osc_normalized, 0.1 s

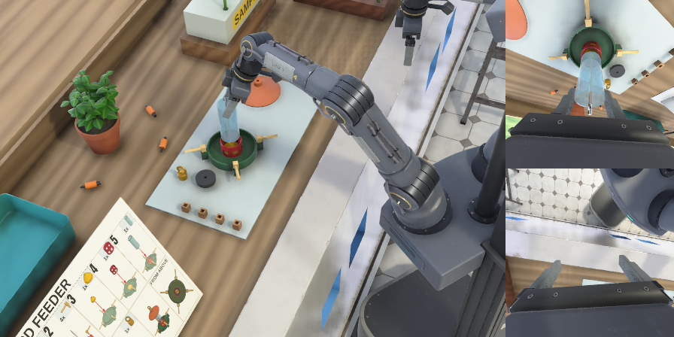R 379 -20 1248, 0 0 -100, -77 64 0, 110. L 509 489 1190, 21 37 -90, -87 50 1, 53. Base. Camera -742 1033 2536, 58 -28 -77, -50 -87 -6

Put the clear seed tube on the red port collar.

[0.000, 0.000, 0.000, 0.000, 0.000, 0.000, -1.00, -0.002, 0.001, -0.038, 0.000, 0.001, -0.066, 0.10, 0.000, 0.000, 0.000]
